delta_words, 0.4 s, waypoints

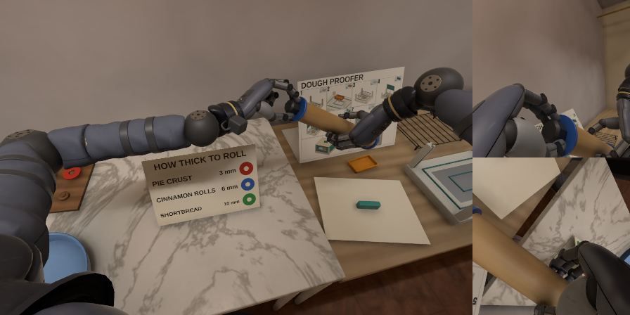R 282 431 467, -46 49 74, -27 72 -64, 41, tips 15 18 124, 21 74 125, 5 74 126, -13 75 122, -27 72 109. L 128 337 437, 85 50 16, -25 66 -71, 24, tips 16 -28 124, 24 -65 125, 6 -68 125, -10 -41 57, -22 -41 52. Base. Camera 660, 0 77 64, 100 0 0

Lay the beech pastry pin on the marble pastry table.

R up 1 near 1 tipaway 0 close 15t500542485i499476493m500485495r501494499l500496500 L left 1 down 3 tipaway 42 cw 25 tipleft 8 close 15t500483495i499508498m500509497r499498498l500500499 B500500500
